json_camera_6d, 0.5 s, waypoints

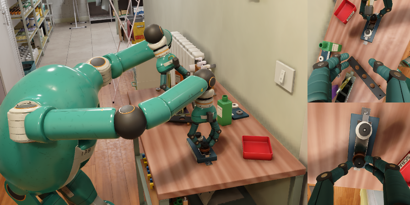R 176 140 1170, 7 91 42, 93 -21 31, 28, tips 0 -23 145, 12 22 146, -12 22 147. L 99 -48 1286, 43 87 22, -82 48 -30, 46, tips 0 32 145, 12 -31 147, -12 -31 147. Base. Camera 688, -6 -91 -42
{"right": {"position": [0.176, 0.140, 1.170], "rotation": [-0.367, -0.369, 0.854, 0.928, -0.210, 0.308], "gripper": 0.028, "thumb": [0.000, -0.023, 0.145], "index": [0.012, 0.022, 0.146], "middle": [-0.012, 0.022, 0.147]}, "left": {"position": [0.099, -0.048, 1.286], "rotation": [0.365, 0.056, -0.929, -0.825, 0.482, -0.295], "gripper": 0.046, "thumb": [0.000, 0.032, 0.145], "index": [0.012, -0.031, 0.147], "middle": [-0.012, -0.031, 0.147]}, "base": [0.000, 0.000, 0.000]}

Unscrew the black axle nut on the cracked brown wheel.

{"right": {"position": [0.176, 0.139, 1.173], "rotation": [0.614, -0.371, 0.697, 0.786, 0.211, -0.581], "gripper": 0.028, "thumb": [0.000, -0.022, 0.145], "index": [0.012, 0.021, 0.146], "middle": [-0.012, 0.023, 0.147]}, "left": {"position": [0.099, -0.047, 1.287], "rotation": [0.365, 0.056, -0.929, -0.825, 0.482, -0.295], "gripper": 0.047, "thumb": [0.000, 0.033, 0.146], "index": [0.012, -0.031, 0.147], "middle": [-0.012, -0.031, 0.147]}, "base": [0.000, 0.000, 0.000]}
